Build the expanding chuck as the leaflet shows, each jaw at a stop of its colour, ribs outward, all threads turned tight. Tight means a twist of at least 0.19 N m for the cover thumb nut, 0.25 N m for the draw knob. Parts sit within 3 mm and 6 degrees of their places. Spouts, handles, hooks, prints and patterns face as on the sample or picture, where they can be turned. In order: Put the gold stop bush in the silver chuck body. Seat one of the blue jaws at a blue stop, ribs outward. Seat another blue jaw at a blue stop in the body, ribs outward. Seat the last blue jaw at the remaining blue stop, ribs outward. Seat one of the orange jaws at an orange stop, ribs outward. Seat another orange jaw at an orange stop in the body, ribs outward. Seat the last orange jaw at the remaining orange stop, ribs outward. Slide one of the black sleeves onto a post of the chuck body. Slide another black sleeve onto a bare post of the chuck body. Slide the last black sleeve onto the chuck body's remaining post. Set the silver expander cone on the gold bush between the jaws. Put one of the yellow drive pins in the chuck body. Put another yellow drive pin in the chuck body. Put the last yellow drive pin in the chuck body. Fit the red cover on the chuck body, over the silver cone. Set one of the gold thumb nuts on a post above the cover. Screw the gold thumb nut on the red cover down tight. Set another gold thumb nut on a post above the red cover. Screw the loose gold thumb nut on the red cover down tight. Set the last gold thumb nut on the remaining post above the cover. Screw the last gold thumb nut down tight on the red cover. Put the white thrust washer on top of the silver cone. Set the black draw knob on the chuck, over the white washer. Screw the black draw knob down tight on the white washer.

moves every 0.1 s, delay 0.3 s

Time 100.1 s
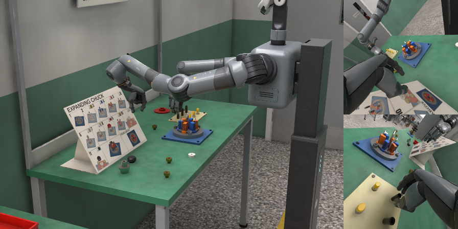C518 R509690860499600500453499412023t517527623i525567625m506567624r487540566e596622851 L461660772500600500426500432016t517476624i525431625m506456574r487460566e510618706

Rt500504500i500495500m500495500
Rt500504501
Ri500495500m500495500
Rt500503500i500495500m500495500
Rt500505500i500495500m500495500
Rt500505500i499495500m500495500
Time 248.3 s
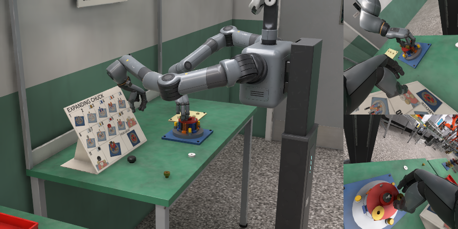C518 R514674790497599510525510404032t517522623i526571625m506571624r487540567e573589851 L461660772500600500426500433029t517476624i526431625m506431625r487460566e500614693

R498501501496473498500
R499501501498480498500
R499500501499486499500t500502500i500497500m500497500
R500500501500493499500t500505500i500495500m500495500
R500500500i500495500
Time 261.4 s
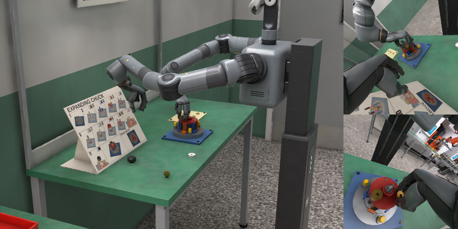C518 R513675791500600499558499418016t514529623i525561624m506561625r487541557e568596847 L461660772500600500426500433029t517476624i526431625m506431625r487460566e500613693

R502500500500520500500
hold
hold
Rt512528490r500501500
hold
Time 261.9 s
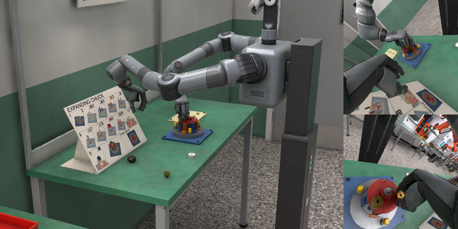C518 R513675791500600499535499406015t512528623i525560624m506560625r487542557e573594851 L461660772500600500426500433029t517476624i526431625m506431625r487460566e500613693

hold
R501500500500512500500
R502500500500521500500t513528490
R502500500500515500500
R502500501500506500500
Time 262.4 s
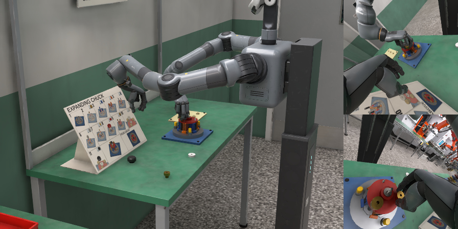C518 R513675791500600499529499404015t512528623i525560624m506560625r486543557e574593852 L461660772500600500426500433029t517476624i526431625m506431625r487460566e500613693

hold
Rt502525490i499491497m500483492
hold
hold
Rt501513496i500495498m500491496 L504497492
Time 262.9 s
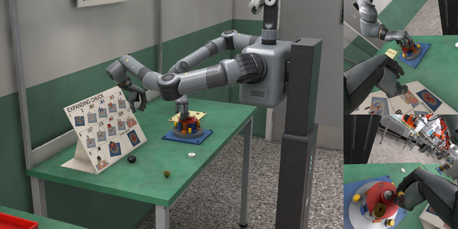C518 R514675791500600499516499401013t522530623i525558623m506561625r486543557e577592854 L461660772500600500426500433029t517476624i526431625m506431625r487460566e500613693

Rt500499500i500500499m500499500 L507495482500501500500t500503500i500497500m500497500
Ri500501500m500501500 L511498471500509500500
R500499500t500498500i500501500 L514503463500518500500
Rt501498500i500502500m500501499 L517509454500525499500
R500498500t501498500i500502500m500502500 L520512448500528499500
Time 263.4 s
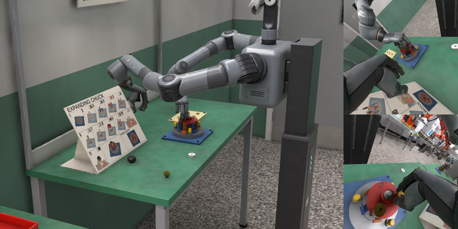C518 R514675791500600499516499401017t521528623i525560624m506563625r486543557e577592854 L464659765499600500423500437033t517478624i526429625m506428625r487460566e501613686

R500490500t499495500i501507500m500506499r500499504 L522513443500529500500e511496465
R500481501t497496500i501508500m500507499r500499505 L523514440499529500500
R499474510t496499501i501506501m500504500r500499505e507485503 L524515439499528499500e514486464
R499472522t497501500i500502501m500501500r500499505 L524515440499527499500e516483464
R497477538500504500500t498501500m500499500r500499504 L523515440499527499500e519483465
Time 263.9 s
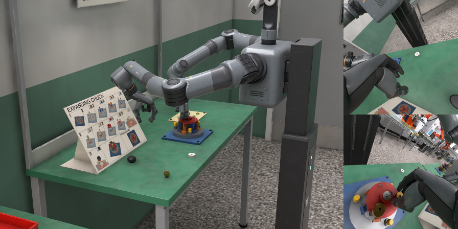C518 R514671792500600499516499401027t521524623i525567624m506569624r487542560e578590855 L474665737499600501402499481035t517479624i526428625m506428625r487460566e506613668

R495486551500508499500r500499504 L523515440499528499500e521483467
R494491559500509499500 L523515440499529499500
R494493561500508500500 L522515441499529500500
R494494561501507500500 L521514446500530500500
R494494560501507500500e507500503 L519513451500529499500
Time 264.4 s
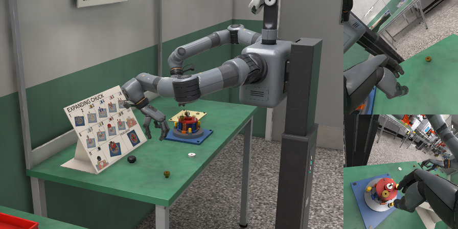C518 R512661813500600499507499400028t517525623i526569625m506570624r487541566e586585860 L486673704500600500405500532035t517479624i526428625m506428625r487460566e517603649

R494495561501508500500e504501502 L516513457499520499500
R494495560501509500500e501503501 L513515463499510500500
R495498553500507500500e496505499 L508518478
R496500544500505500500 L503518492500501500500
R496505529 L500512499
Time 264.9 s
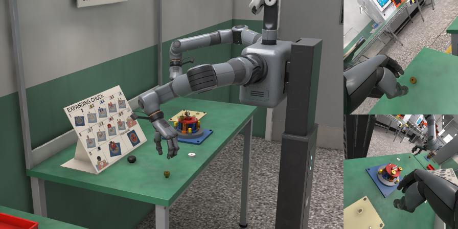C518 R508657846500600500492500400028t517525623i526569625m506570624r487540566e591587862 L495681679500600500426500567035t517479624i526428625m506428625r487460566e529591639

R497509516
hold
R501502501
hold
hold
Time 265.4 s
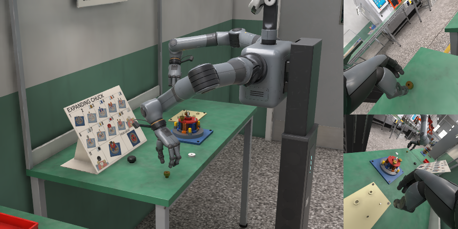C518 R507660861500600500487500401028t517525623i526569625m506570624r487540566e587590861 L496686677500600500427500568035t517479624i526428625m506428625r487460566e529592639

hold
hold
hold
L500500500
L499500500
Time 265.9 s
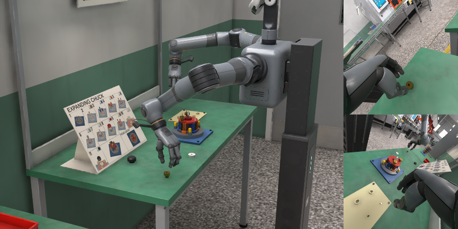C518 R507660860500600500487500401028t517525623i526569625m506570624r487540566e587590861 L496686677500600500427500568035t517479624i526428625m506428625r487460566e529592639

hold
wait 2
L499509500
L498517501
L499521501
L499520500
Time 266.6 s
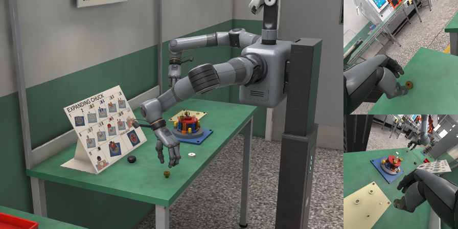C518 R507660860500600500487500401028t517525623i526569625m506570624r487540566e587590861 L496687677500600500427500568035t517479624i526428625m506428625r487460566e528594639

L499516500
L501511500
L501505500
hold
hold
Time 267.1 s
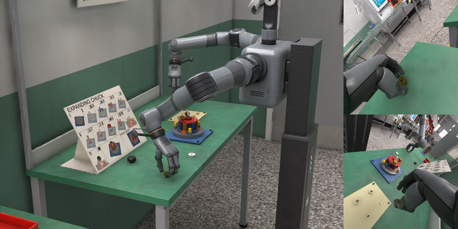C518 R507660860500600500487500401028t517525623i526569625m506570624r487540566e587590861 L495697677500600500427500568035t517479624i526428625m506428625r487460566e527601640

Lt500496500i500502500m500504500
Lt500494500i500505500m500506500
Lm500506500
Lt500495500i500505500m500506500
Lt500496500i500505500m500506500
Lt500496500i500505500m500506500
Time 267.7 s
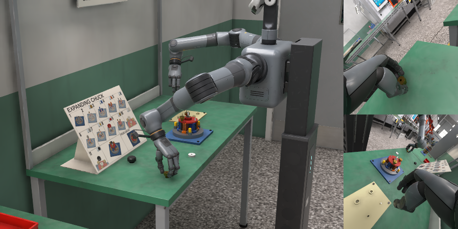C518 R507660860500600500487500401028t517525623i526569625m506570624r487540566e587590861 L495697677500600500427500568025t517474624i525432625m506433625r487460566e527601640

Lt500501500i500505500m500501499
Li500503500
Lt501491498i500502499m500505498
Lt502483496i500504499m500508498r500500497
L500499500i500504498m500508498
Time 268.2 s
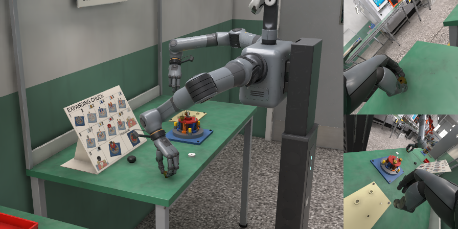C518 R507660860500600500487500401028t517525623i526569625m506570624r487540566e587590861 L495697677500600500427500568020t516474624i525438625m506437625r487460566e527601640

L500494500t501486496i500506498m500508497r500500497
L500489500r500500497
L500483500r500500497
L500481500r500500497
L501488500t501485496i499507498m500509496r500500497
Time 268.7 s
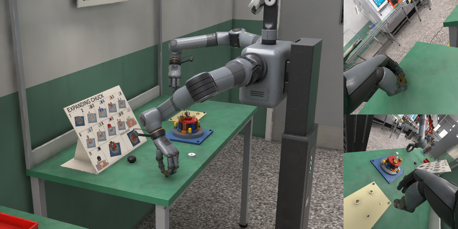C518 R507660860500600500487500401028t517525623i526569625m506570624r487540566e587590861 L495695678500600500427500568017t517470624i525437624m506437625r487459563e527599640

L500496500t501484495i499508498m500510496
Lt501482494i499509497m500511495r500499498
Lr500499498
hold
Li499508498r500499499
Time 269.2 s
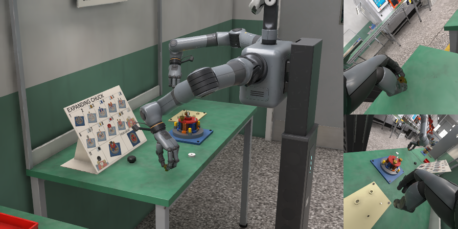C518 R507660860500600500487500401028t517525623i526569625m506570624r487540566e587590861 L495690677500600500427500568017t517470623i525438624m506437625r487459558e528596639

L501498501
L503493508
L505488516500498500500
L508487527500490500500
L510488535500482499500
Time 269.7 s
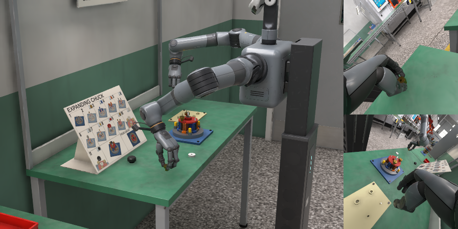C518 R507660860500600500487500401028t517525623i526569625m506570624r487540566e587590861 L496688679500600500427500568016t517470623i525438625m506438625r487458557e528596639

L512488541500475499500
L513489546500470499500
L515489552501468499500
L517489557501468499500e490509509
L518488560501468499500
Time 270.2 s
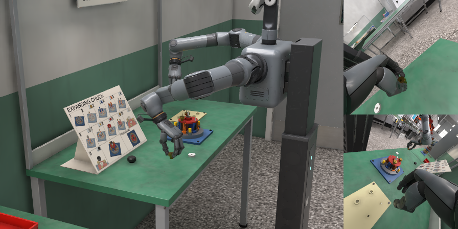C518 R507660860500600500487500401028t517525623i526569625m506570624r487540566e587590861 L501682698501600500408501538016t517470623i525438625m506438625r487458557e523600643

L518488561501468500500
L518488560501468500500
L518488560501468499500
L518488560502468500500
L518488561502468500500e491510513
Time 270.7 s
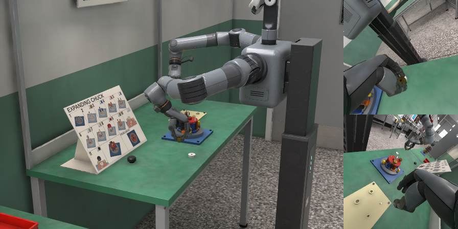C518 R507660860500600500487500401028t517525623i526569625m506570624r487540566e587590861 L511675730500600501402500480016t517470623i525438625m506438625r487458557e518606648

L518488561502468500500
L518489561502468501500
L518490558501468501500
L517490555502468501500
L515491549502469501500
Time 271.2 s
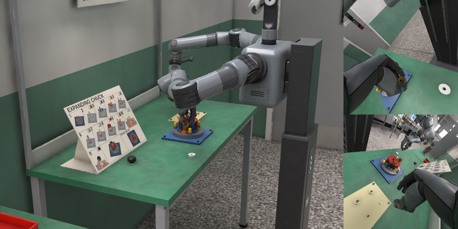C518 R507660860500600500487500401028t517525623i526569625m506570624r487540566e587590861 L521669762499600502430501428016t517470623i525438625m506438625r487458557e512613658

L514492544502470501500
L513495541502478501500
L512499537502488501500
L507508522
L502515507
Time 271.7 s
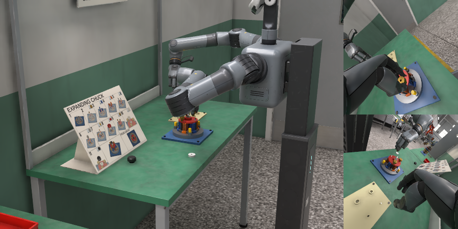C518 R507660860500600500487500401028t517525623i526569625m506570624r487540566e587590861 L529665788497600502476501403016t517470623i525438625m506438625r487458557e508626675

L500512500
Li499508497m500510497
hold
L500500500t501485496i500507498m500509497
Lt501488497i500506498m500508497
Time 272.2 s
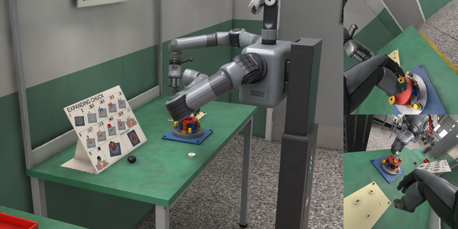C518 R507660860500600500487500401028t517525623i526569625m506570624r487540566e587590861 L530669794496600503480502402016t517470623i525438625m506437625r487458557e509631680

hold
hold
L501502500501500503500
L501504500502500505500
L502505500
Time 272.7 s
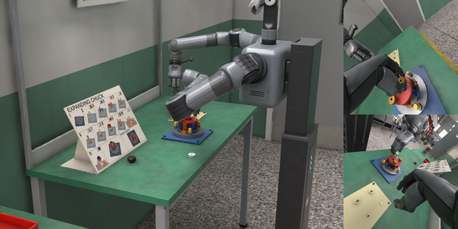C518 R507660860500600500487500401028t517525623i526569625m506570624r487540566e587590861 L530669794496600503480502402017t516471624i525438624m506437626r487458557e509631680

L501505500
L500505500
L500505499
L500506499
L500506500500502500500
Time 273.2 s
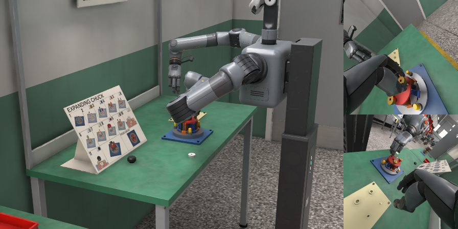C518 R507660860500600500487500401028t517525623i526569625m506570624r487540566e587590861 L531672794492600505480503402017t516471624i525438624m506437626r487458557e510633680

L500504499500515500500
L499501498499529501500t501485496m500509496
L499501499499536500500t502483495i500507498m500510496r500499500
L498501499500537500500t502482494i499508497m500511495
L498500499500537500500
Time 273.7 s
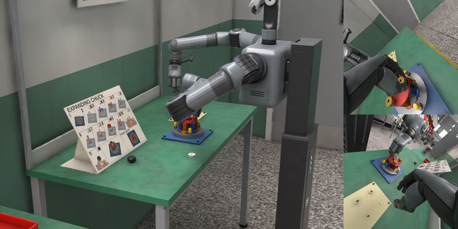C518 R507660860500600500487500401028t517525623i526569625m506570624r487540566e587590861 L531674794492599506459503409017t516471623i525438624m506437626r487458557e507628681

L499500499500535500500
L499500500500522499500
hold
L500499500500501500500
Lt500485496i500507499m500509497
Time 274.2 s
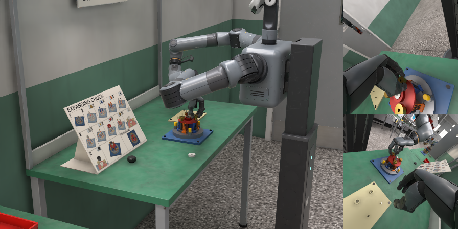C518 R507660861500600500487500401028t517525623i526569625m506570624r487540566e587590861 L530674793497600509414502448016t517470623i525438624m506438625r486457557e502621690

Lt500488497i500506499m500508497
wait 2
Lt500493498i500503499m500504498
Lt500499500i500500501m500501500
Lt500501500i500499500m500499500
Lt500502500i500498500m500498500
Lt500502500m500498500
Lt500503500i500497500m500497500
Lt500505500i501494500m500492499r500502504
Lt500504500m500494499r500502506
Lr500502507
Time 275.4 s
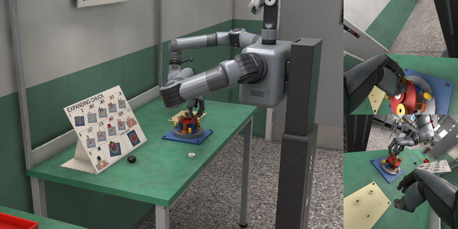C518 R507660860500600500487500401028t517525623i526569625m506570624r487540566e587590861 L530674793497600509414502449023t517474624i525435625m506434626r486457557e502621690

Lr500501505
Lr500501504
hold
L500500501497500502500
L500499504493499504500
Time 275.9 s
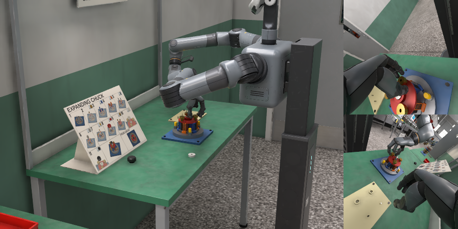C518 R507660860500600500487500401028t517525623i526569625m506570624r487540566e587590861 L530674793497600509414502449033t517478624i526429625m506428625r487460565e502621690

L500498507490498506500
L500497508490498506500
L501498506493499504500
L504499503497500502500
L506500504
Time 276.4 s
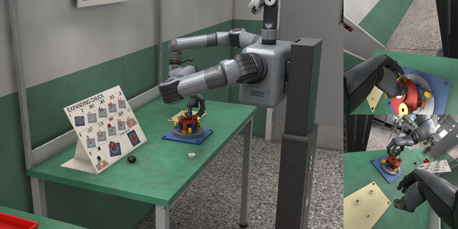C518 R507660860500600500487500401028t517525623i526569625m506570624r487540566e587590861 L530673795489599496415489448033t517478624i526429625m506428625r487460566e501618699

L507500510
L511500515
L518500515t500496500
L521500506t500493499
L521500492t502491499
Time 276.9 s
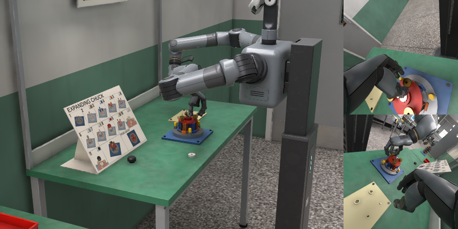C518 R507660860500600500487500401028t517525623i526569625m506570624r487540566e587590861 L533673800487599493416486448038t516483624i526429625m506428625r487460566e501618705

L513500481t503494499
L500501477m500501500
L489500482t501501501
L483501491t500505501
L482501500t499507501
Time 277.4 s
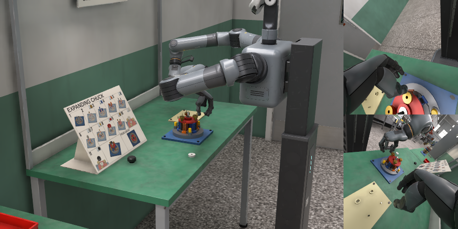C518 R507660860500600500487500401028t517525623i526569625m506570624r487540566e587590861 L540673796487599494416486448028t517473623i526429625m506428625r487460566e501619702

L483501509t497508501
L488501515t495507501
L496501519t494503500
L507501518
L516500515t498497500
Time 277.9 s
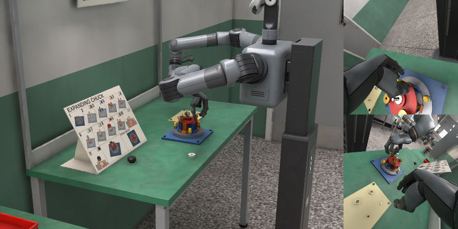C518 R507660860500600500488500401028t517525623i526569625m506570624r487540566e587590861 L532673796488599494416486448036t519481624i526429625m506429625r487460566e501618701

L520499505t500495500
L520499491t502494500e499499496
R500499499 L511500481
L499501478t505498500
L488501482t504501500
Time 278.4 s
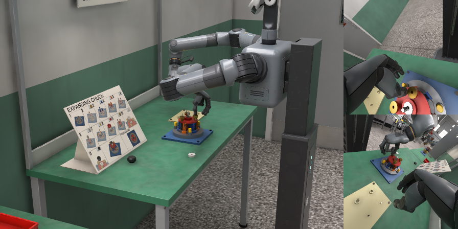C518 R507660861500600500487500401028t517525623i526569625m506570624r487540566e587590861 L539673801487599494416486448033t512478624i526429625m506429625r487460566e501619706

L482501489
L480502498t501509501
L482501508t498509501
L487501515t496509501
L496501519t494506501
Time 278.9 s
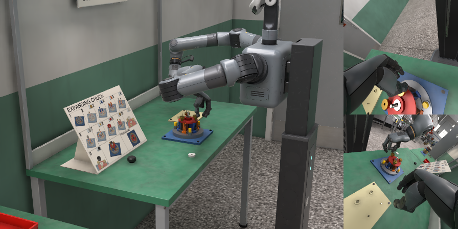C518 R507660860499600500487500401028t517525623i526569625m506570624r487540566e587590861 L535673793488599494416486448026t521472623i526429625m506429625r487460566e501618699

L507501519t495501500
L516500515t497497500
L520500505t499495500
L520500491t501493500
L512500481t503494500
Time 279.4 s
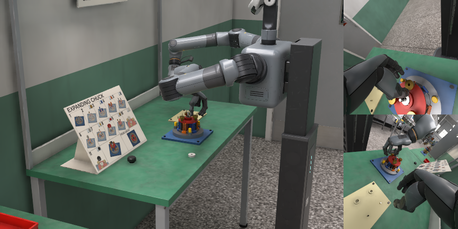C518 R507660861500600500487500401028t517525623i526569625m506570624r487540566e587591861 L535673801488599493416486448040t514485624i526429625m506429625r487460566e501618707

L500501477t507496500
L489501481t506500500
L482501488t504504500
L480502498t502508501
L481501508t499509501
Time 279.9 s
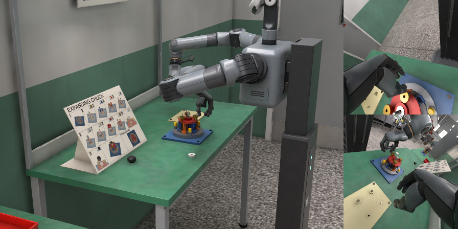C518 R507660861500600500487500401028t517525623i526569625m506570624r487540566e587591861 L539673795488599494415486448024t517470622i526429625m506429625r487460566e501619701

L487501515t496509502e499496512
L496501519t495506501
L507501518t494501500
L516501515
L521500506t498493500
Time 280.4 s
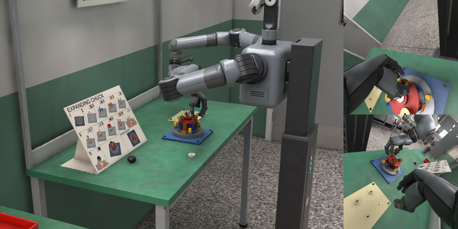C518 R507660860500600500488500401028t517525623i526569625m506570624r487540566e587591861 L532673798488599493416486448038t519483624i526429625m506429625r487460566e501617703

L520500491t501491500
L512500481t503491500
L500501477t507495500
L489502481t506499500
L482501489
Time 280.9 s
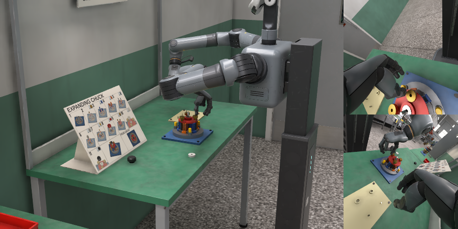C518 R507660861500600500487500401028t517525623i526569625m506570624r487540566e587591861 L540673799487599494415486449031t512476623i526429625m506429625r487460566e501618705

R499501500 L480502498t502507501
R499501501 L482502508t499509502
L486501511t496511502
L491501508t494510501
Lt494504500
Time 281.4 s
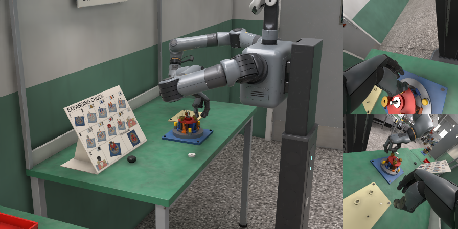C518 R507660860500600500487500401028t517525623i526569625m506570624r487540566e587591861 L534673794488599493416486448027t524472623i526429625m506429625r487460566e501618700

Lt495501500
Lt497497500
Lt500496500
hold
Lt501496500
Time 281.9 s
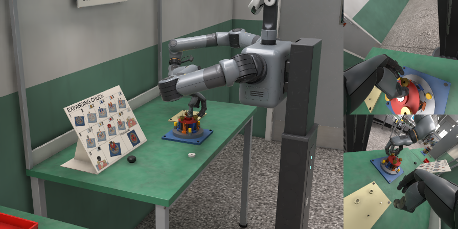C518 R507660861500600500487500401028t517525623i526569625m506570624r487540566e587591861 L532674796488599494416486448036t516482624i526429625m506429625r487460566e501618701

L500500501t501496499
L502500504t501496499
L504499511t501496499
L510499515t501495499
L517500515t501493499
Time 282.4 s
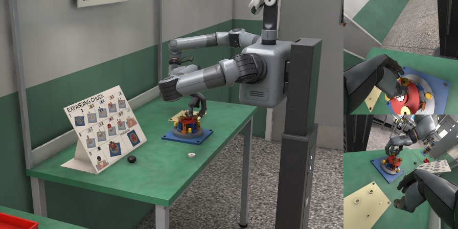C518 R507660860500600500487500401028t517525623i526569625m506570624r487540566e587591861 L531674797488599494416486448035t517480624i526429625m506429625r487460566e501618702

L521501506t502492499
L521501492t503491499
L512501481
L499500479t501500500e497495480
L489500484t500503501e497493483
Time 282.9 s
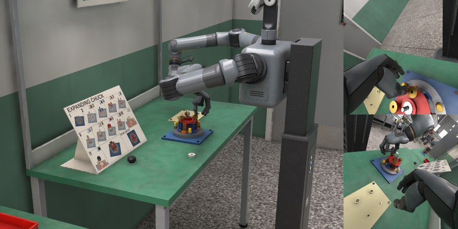C518 R507660861500600500487500401028t517525623i526569625m506570624r487540566e587591861 L539674800487599493416486448029t517475623i526429625m506429625r487460566e501619706

L483500491t499505501e499496489
L482500500t498506501
L483501509t496508501
L488501515t495508501
L496501519t494504500
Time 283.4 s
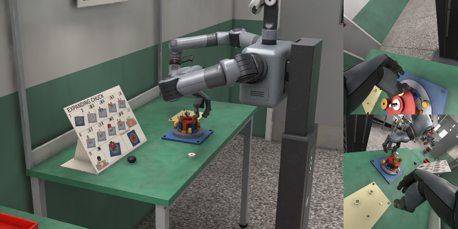C518 R507660860500600500487500401028t517525623i526569625m506570624r487540566e587590861 L535673793488599494416486448028t520473623i526429625m506429625r487460566e501617699

L507501519t496500500
L516500515t498497500
L520499504t500496500
L519499491t502495500
L511500482t503496500
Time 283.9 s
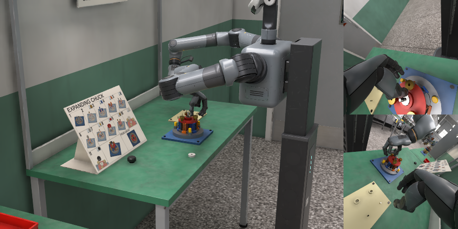C518 R507660861500600500487500401028t517525623i526569625m506570624r487540566e587590861 L535674802488599493416486448037t513483624i526429625m506429625r487460566e501618707

L499501478t506498500
L488501482t504500500
L482501489
L480501498t501508501
L481501507t498509501
